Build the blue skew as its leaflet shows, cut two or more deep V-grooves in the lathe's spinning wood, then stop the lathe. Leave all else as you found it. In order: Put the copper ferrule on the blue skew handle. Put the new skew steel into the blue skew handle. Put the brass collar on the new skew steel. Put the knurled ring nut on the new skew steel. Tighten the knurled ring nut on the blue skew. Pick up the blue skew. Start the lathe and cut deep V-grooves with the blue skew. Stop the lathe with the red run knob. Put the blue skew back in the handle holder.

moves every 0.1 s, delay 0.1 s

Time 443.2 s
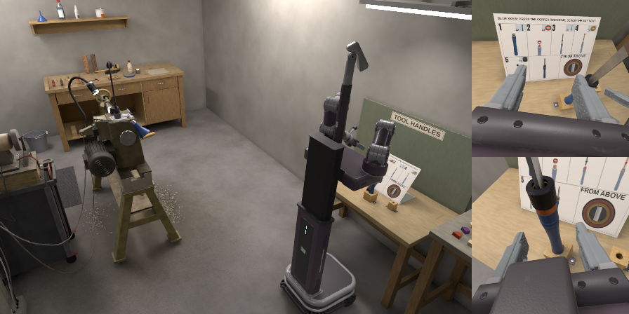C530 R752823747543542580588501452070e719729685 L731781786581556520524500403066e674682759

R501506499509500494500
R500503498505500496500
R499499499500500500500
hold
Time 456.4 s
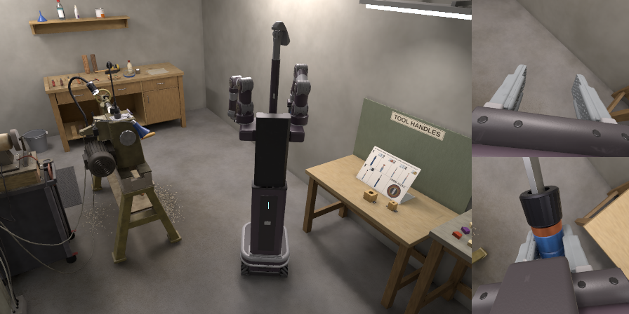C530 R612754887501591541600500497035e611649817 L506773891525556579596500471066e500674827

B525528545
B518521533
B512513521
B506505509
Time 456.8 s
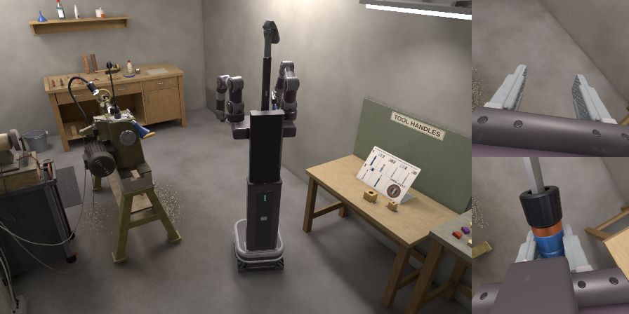C530 R584754903496591540599500511035e592649834 L478773893514556582599499484066e481673829

B505501507
B512500515
B522500528
B531501540
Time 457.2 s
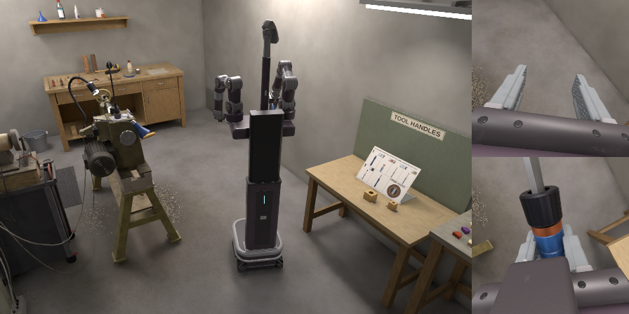C530 R579754906494591541599500515035e588649839 L474772892510555583599500488066e478674830

B539502550
B546503559
B551504566
B557504574
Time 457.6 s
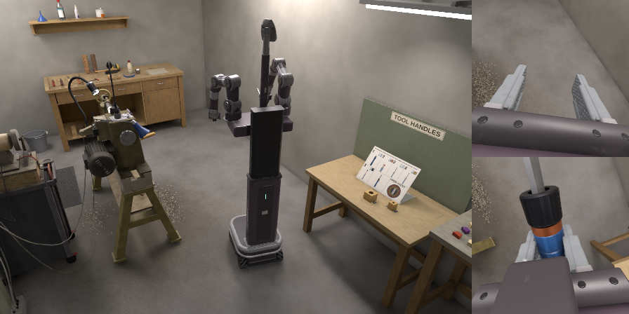C530 R558754926488591539596500528035e578649860 L456772898499556583600500502066e469674835

B559504577
B560505579
B561506578
B560505577
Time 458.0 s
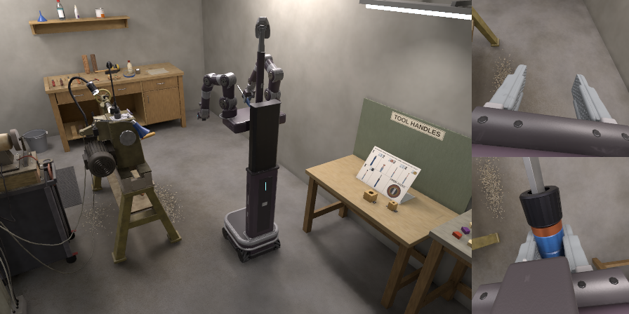C530 R521754949480591535587500549035e555649889 L428772898480556581597500524066e454674840

B557504574
B553504569
B548503562
B541503553
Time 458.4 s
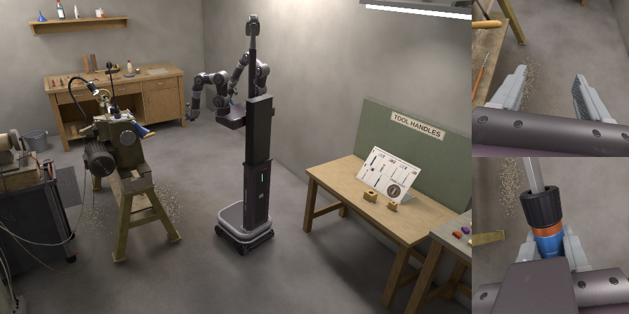C530 R480755963473591530574500567035e526649911 L400773894463556574589500545066e439674842

B533502543
B525501533
B516500522
B507500510
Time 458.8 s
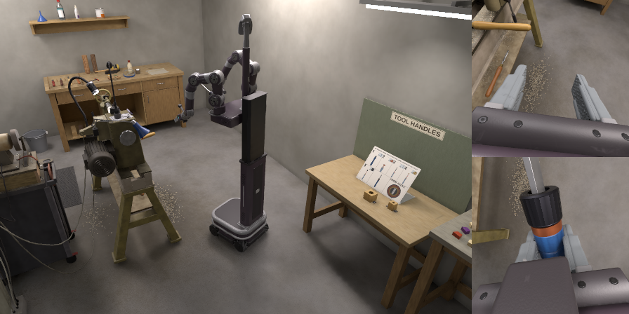C530 R453754967469591526564500577035e507649921 L384773887453556569583500556066e430673842

B505497507
B510492515
B518486528
B526480540
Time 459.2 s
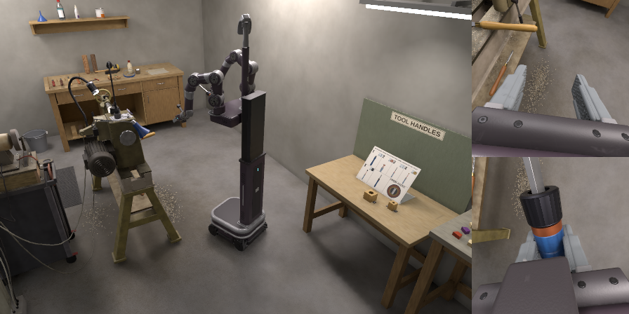C530 R449754966468591526561500579035e503649925 L382772884451555567580500560066e428674842

B534475550
B541471559
B546467568
B549465574
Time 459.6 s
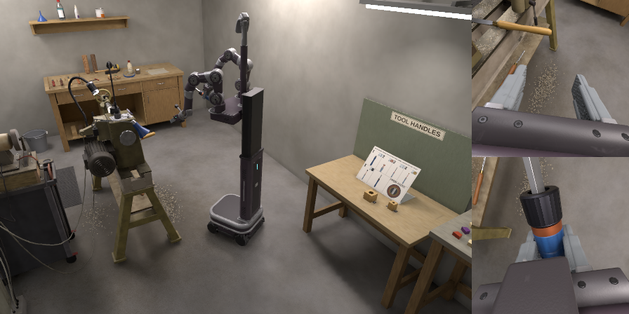C530 R429754974465591520550500587035e488649940 L375772883442556559571500570066e427674847

B551464577
B553463578
B552463577
B550465575
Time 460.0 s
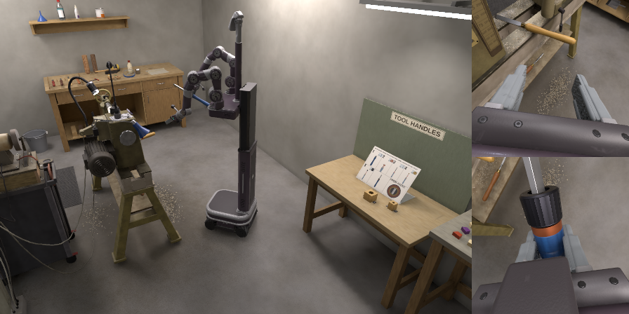C530 R397754979461591512529500596035e463649959 L365772878430556544553500585066e423674855

B547467571
B543470564
B537473555
B530477546
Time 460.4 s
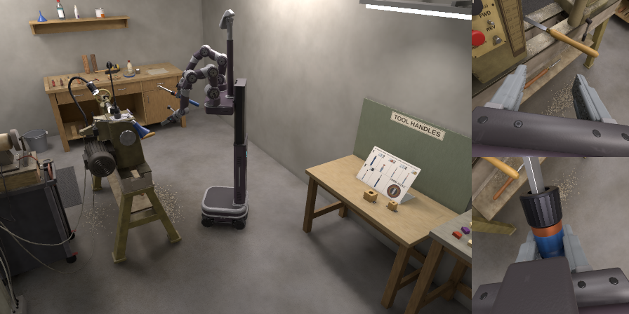C530 R366755977460591503508500600035e436649971 L356772872422556529535500594066e419674861

B522483534
B514489522
B507495511
B505496507
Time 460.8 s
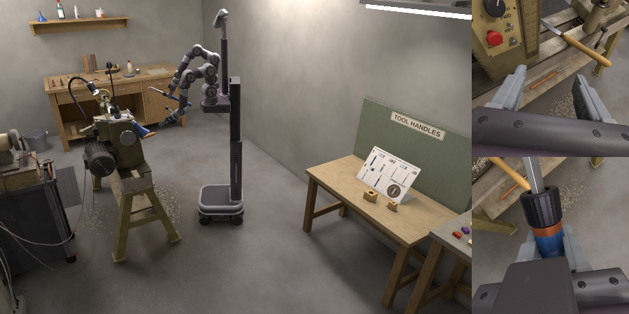C530 R351755974459591499497500600035e421649975 L352772868420556520524500597066e416674863

B510490512
B519481523
B527473533
B535467541
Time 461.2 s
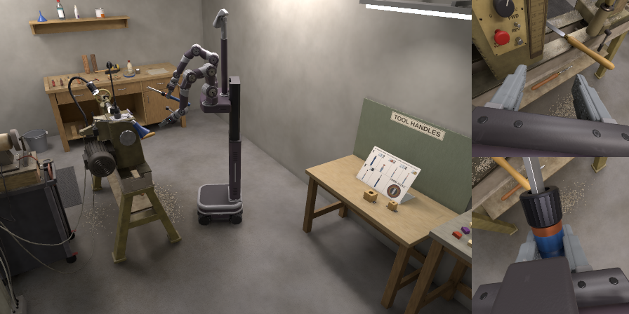C530 R347753971459591498493499600035e414649977 L352772865418555517520499598066e414674866

B542461548
B546458553
B548456557
B549455559
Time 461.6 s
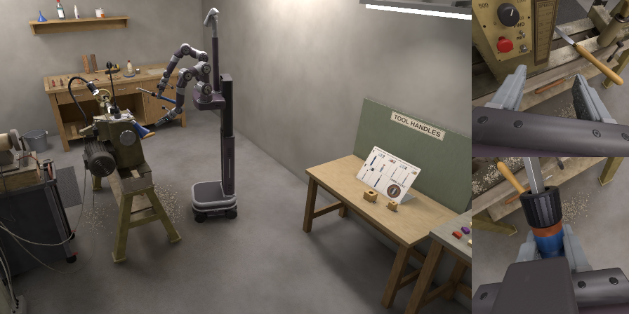C530 R323754971460591492480500598035e391649984 L342772867417556506507500600066e405674874

B549456557
B547457555
B542461550
B537465545
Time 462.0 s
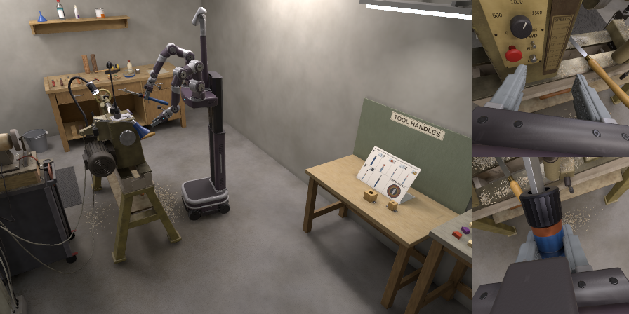C530 R296754964462591485463500593035e361649989 L333772865417556492490500599066e394674882

B531472536
B523479527
B514486517
hold
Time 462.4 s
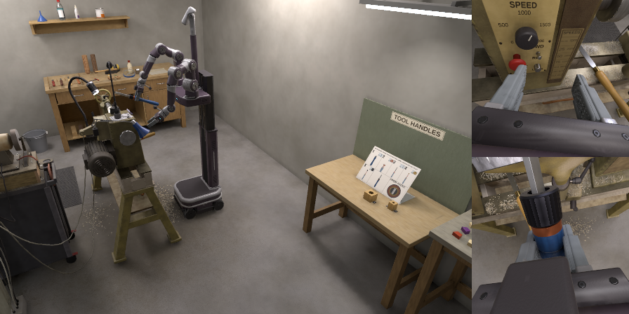C530 R278755957464591481453500588035e341649989 L326772862419556482479500598066e386674887

hold
hold
hold
hold
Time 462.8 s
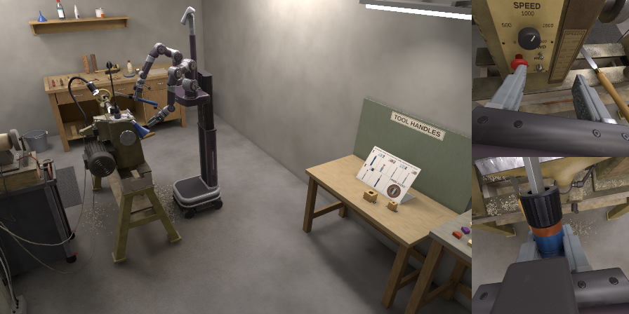C530 R278754956464591480452500588035e339649989 L327772862419556481477500597066e385674887

hold
hold
hold
hold
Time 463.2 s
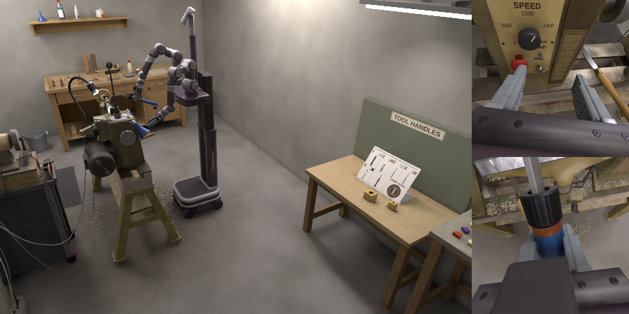C530 R277755955464591481452500588035e338649988 L326773862419556481478500597066e385674887

hold
hold
L500503497500500500495
L499509492500500500489
